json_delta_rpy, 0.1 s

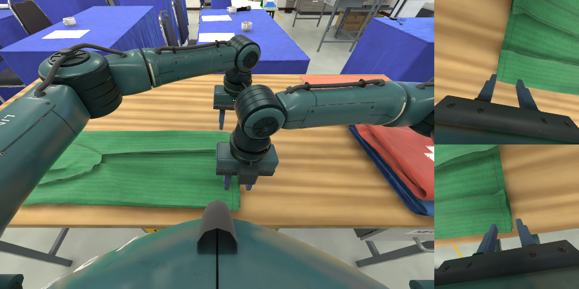R 311 -48 860, -1 6 -100, 2 -100 -6, 40. L 508 -40 867, -1 7 -100, 0 100 7, 42. Base. Head 0 48. Camera 108 0 1225, 67 0 -74, 0 -100 0

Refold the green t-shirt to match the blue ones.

{"right": {"position": {"x": -1.1, "y": 1.1, "z": -6.2}}, "left": {"position": {"x": 0.9, "y": -0.2, "z": -7.3}}}
